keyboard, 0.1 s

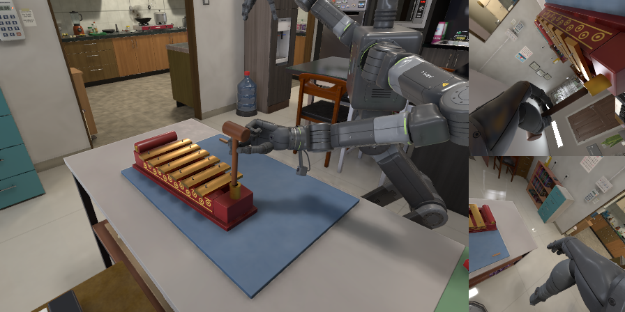R 96 53 1173, 0 100 0, -96 0 27, 96, tips 15 -12 123, 21 106 124, 4 106 125, -13 107 122, -28 104 102. L 2 318 595, -74 -3 -67, 67 4 -74, 9, tips 7 -34 123, 23 -58 125, 6 -58 124, -10 -43 56, -22 -42 51. Base. Camera 532, -1 49 87, 100 1 0

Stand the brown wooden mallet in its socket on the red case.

L> a1 f2 x9
